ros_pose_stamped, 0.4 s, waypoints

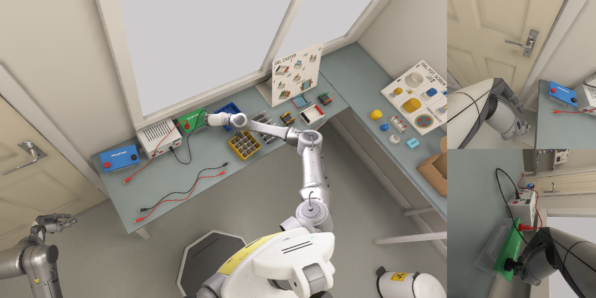R 772 -289 881, 76 -16 -63, 23 97 4, 1, tips 17 39 134, 17 64 135, 7 49 68, -11 47 60. L 568 461 1020, -2 -72 -70, -83 -37 41, 10, tips 15 -32 134, 16 -69 135, 7 -46 79, -11 -43 71. Base. Camera 238 218 2029, 25 -37 -89, -54 -82 18
right_pose: {position: {x: 0.7724, y: -0.2888, z: 0.8815}, orientation: {x: 0.112, y: 0.896, z: -0.034, w: 0.428}}
right_gripper: {position: 0.0010}
right_thumb: {thumb_x: 0.0167, thumb_y: 0.0393, thumb_z: 0.1339}
right_index: {index_x: 0.0169, index_y: 0.0640, index_z: 0.1355}
right_middle: {middle_x: 0.0071, middle_y: 0.0488, middle_z: 0.0679}
right_ring: {ring_x: -0.0108, ring_y: 0.0469, ring_z: 0.0603}
left_pose: {position: {x: 0.5676, y: 0.4610, z: 1.0201}, orientation: {x: 0.810, y: -0.438, z: 0.176, w: 0.348}}
left_gripper: {position: 0.0099}
left_thumb: {thumb_x: 0.0154, thumb_y: -0.0318, thumb_z: 0.1343}
left_index: {index_x: 0.0163, index_y: -0.0693, index_z: 0.1354}
left_middle: {middle_x: 0.0072, middle_y: -0.0465, middle_z: 0.0794}
left_ring: {ring_x: -0.0108, ring_y: -0.0430, ring_z: 0.0708}
base: {forward: 0.0000, left: 0.0000, turn_left: 0.000}

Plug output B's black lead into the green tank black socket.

right_pose: {position: {x: 0.7719, y: -0.2898, z: 0.8880}, orientation: {x: 0.113, y: 0.896, z: -0.033, w: 0.427}}
right_gripper: {position: 0.0043}
right_thumb: {thumb_x: 0.0166, thumb_y: 0.0366, thumb_z: 0.1326}
right_index: {index_x: 0.0169, index_y: 0.0676, index_z: 0.1346}
right_middle: {middle_x: 0.0071, middle_y: 0.0483, middle_z: 0.0682}
right_ring: {ring_x: -0.0108, ring_y: 0.0461, ring_z: 0.0606}
left_pose: {position: {x: 0.5671, y: 0.4604, z: 1.0208}, orientation: {x: 0.810, y: -0.438, z: 0.176, w: 0.348}}
left_gripper: {position: 0.0098}
left_thumb: {thumb_x: 0.0157, thumb_y: -0.0318, thumb_z: 0.1344}
left_index: {index_x: 0.0162, index_y: -0.0685, index_z: 0.1353}
left_middle: {middle_x: 0.0071, middle_y: -0.0466, middle_z: 0.0790}
left_ring: {ring_x: -0.0108, ring_y: -0.0431, ring_z: 0.0705}
base: {forward: 0.0001, left: 0.0000, turn_left: 0.000}
